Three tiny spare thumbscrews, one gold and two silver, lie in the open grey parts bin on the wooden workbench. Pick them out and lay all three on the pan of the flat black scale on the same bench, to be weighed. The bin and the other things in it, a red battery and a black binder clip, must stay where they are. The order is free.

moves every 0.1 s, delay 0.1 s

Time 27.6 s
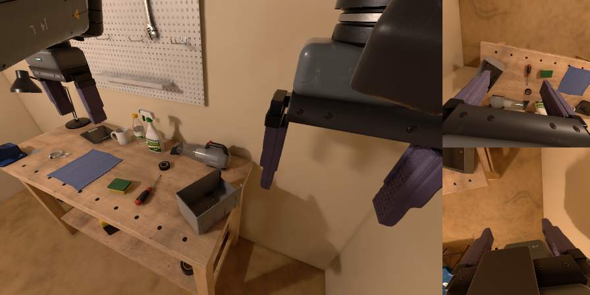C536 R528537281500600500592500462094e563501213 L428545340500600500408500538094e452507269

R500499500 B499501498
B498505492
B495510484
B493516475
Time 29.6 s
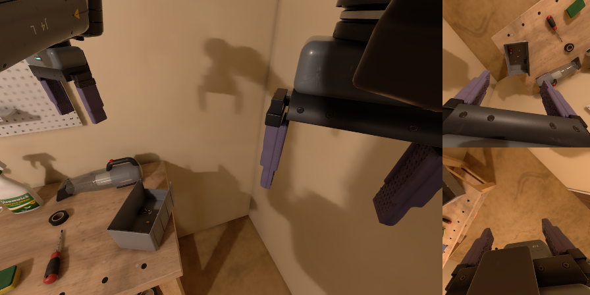C536 R528537281500600500592500462094e563501213 L428544340500600500408500538094e453507269

B483541435
B484538441
B485534447
B487529454
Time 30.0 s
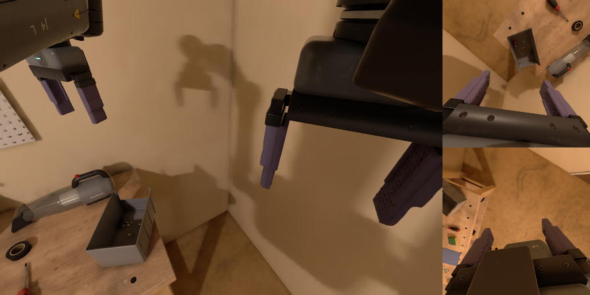C536 R528537281500600500592500462094e563501213 L428544340500600500408500538094e453507269

B489524461
B491519469
B494514478
B496508487
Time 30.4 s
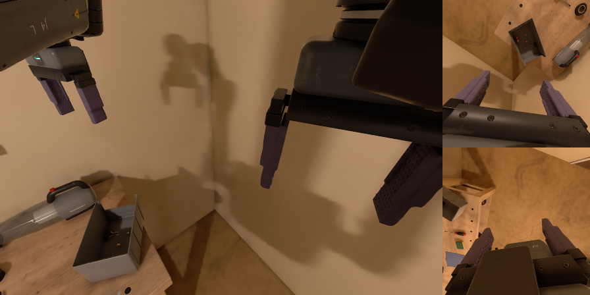C536 R528537281500600500592500462094e563501213 L428544340500600500408500538094e453507269

B498503495
hold
hold
L493505500497501503497
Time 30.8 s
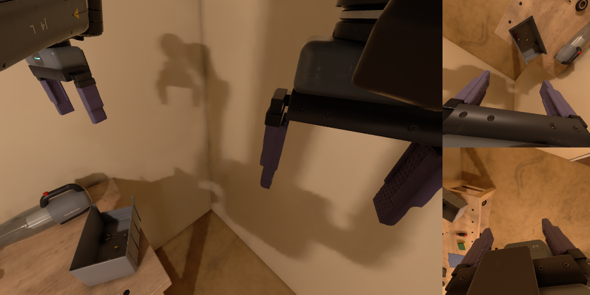C536 R528537281500600500592500462094e563501213 L428544340500600500408500538094e452507269

L484510499494503506490
L477515499492505509500
L471518500490507512483
L469520502490508513500
